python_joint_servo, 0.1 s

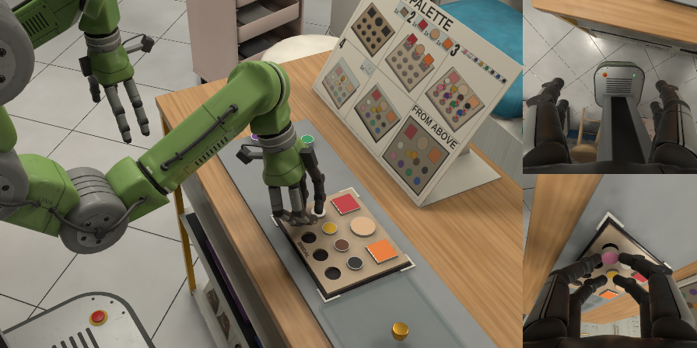R joints 1 -15 42 88 116 130 94, 481 -278 49, 18 -29 -94, 85 52 0, 22, tips 18 -18 147, 18 20 146, -18 12 145, -18 -12 145. L joints -26 -57 81 93 109 161 -135, 305 89 110, 0 0 -100, 0 -100 0, 126, tips 18 74 147, 18 -74 147, -18 -74 147, -18 74 147. Torso joints 658. Base. Camera 44 -822 803, 39 61 -69, 84 -55 -2
right.servo_j([0.023, -0.267, 0.737, 1.544, 2.021, 2.274, 1.644])
right.gripper.move(0.022)
right.move_thumb(0.018, -0.018, 0.147)
right.move_index(0.018, 0.020, 0.146)
right.move_middle(-0.018, 0.012, 0.145)
right.move_ring(-0.018, -0.012, 0.145)
left.servo_j([-0.450, -0.995, 1.422, 1.619, 1.899, 2.805, -2.364])
left.gripper.move(0.126)
left.move_thumb(0.018, 0.074, 0.147)
left.move_index(0.018, -0.074, 0.147)
left.move_middle(-0.018, -0.074, 0.147)
left.move_ring(-0.018, 0.074, 0.147)
torso.move(0.658)
base.move(0.000, 0.000, 0.000)

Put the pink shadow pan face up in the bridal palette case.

right.servo_j([0.024, -0.265, 0.727, 1.545, 2.028, 2.262, 1.653])
right.gripper.move(0.007)
right.move_thumb(0.018, -0.013, 0.145)
right.move_index(0.018, 0.012, 0.144)
right.move_middle(-0.018, 0.011, 0.145)
